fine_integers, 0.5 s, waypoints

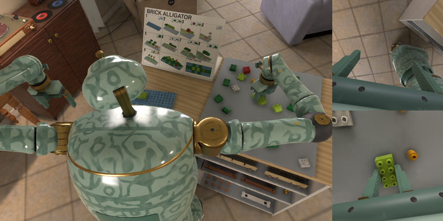R 472 -501 29, 1 0 -100, 49 -87 1, 30. L 335 353 197, 0 0 -100, 0 -100 0, 110. Base. Camera -157 -181 857, 56 11 -82, 5 -99 -11
47186,-50133,2888,30357,7902,172,3035,33484,35340,19654,-31415,-15,6,11000,0,0,0

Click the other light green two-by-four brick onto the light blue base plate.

47400,-45956,7151,30047,9023,224,0,33497,35360,19639,-31416,-15,-2,11000,9,15,5
